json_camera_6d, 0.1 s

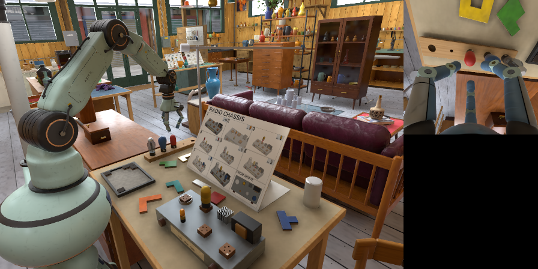R -155 -39 1240, 5 93 37, -96 15 -24, 44, tips 0 -30 146, 26 15 147, -26 15 146. Base. Camera 565, -5 -92 -38
{"arm": {"position": [-0.155, -0.039, 1.240], "rotation": [0.280, 0.346, -0.895, -0.959, 0.147, -0.243], "gripper": 0.044, "thumb": [0.000, -0.030, 0.146], "index": [0.026, 0.015, 0.147], "middle": [-0.026, 0.015, 0.146]}, "base": [0.000, 0.000, 0.000]}

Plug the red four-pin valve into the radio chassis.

{"arm": {"position": [-0.154, -0.035, 1.242], "rotation": [0.277, 0.348, -0.896, -0.960, 0.147, -0.240], "gripper": 0.044, "thumb": [0.000, -0.029, 0.146], "index": [0.026, 0.015, 0.147], "middle": [-0.026, 0.015, 0.146]}, "base": [0.000, 0.000, 0.000]}
